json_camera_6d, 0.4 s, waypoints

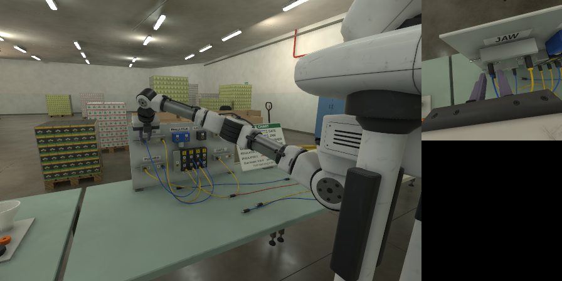R -309 -12 931, -27 68 68, 88 -11 45, 25. Base. Camera 475, 1 -98 -21
{"arm": {"position": [-0.309, -0.012, 0.931], "rotation": [-0.383, -0.722, 0.577, 0.885, -0.106, 0.454], "gripper": 0.025}, "base": [0.000, 0.000, 0.000]}

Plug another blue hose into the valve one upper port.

{"arm": {"position": [-0.239, -0.021, 0.878], "rotation": [-0.505, -0.701, 0.504, 0.784, -0.129, 0.607], "gripper": 0.025}, "base": [0.000, 0.000, 0.000]}
